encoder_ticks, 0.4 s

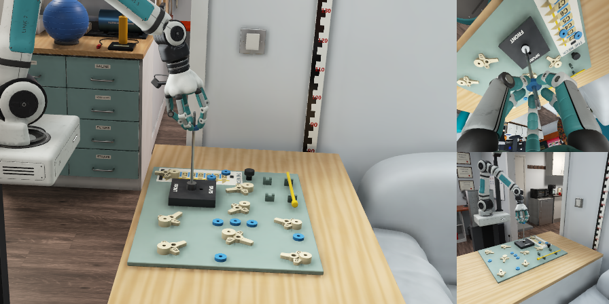R joints -28 1 126 -13 40 37, 479 183 237, 28 -1 -96, 96 -1 28, 28, tips 0 -20 148, 22 -7 148, 14 19 147, -14 18 149, -20 -7 147. Torso joints 691. Base. Camera 529 -1547 802, 3 94 -35, 100 -1 6
1731,2062,3476,1905,2499,2469,28,0,-20,148,22,-7,148,14,19,147,-14,18,149,-20,-7,147,691,0,0,2048

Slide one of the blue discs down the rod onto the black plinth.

1672,2027,3616,1514,2316,2889,29,0,-19,147,23,-7,148,14,19,147,-14,19,149,-22,-7,147,691,0,0,2048
